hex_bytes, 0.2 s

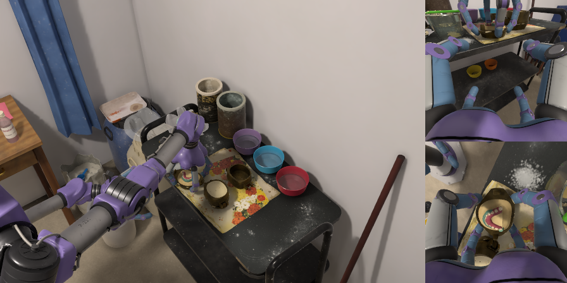R -176 1350 1152, -13 99 -4, 93 13 35, 87, tips 0 -54 179, 54 0 178, 0 53 178, -54 -1 178. L -336 1405 1131, 98 18 7, 17 -70 -70, 153, tips 0 86 179, 86 0 179, 0 -86 179, -86 0 179. Camera 2176, -4 71 70, 100 6 0

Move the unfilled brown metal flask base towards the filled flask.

80080080080080080072980075180D8DD80980D8008CD80D72F7FF80D80080080080080080037A800800800800800800800800800800800800
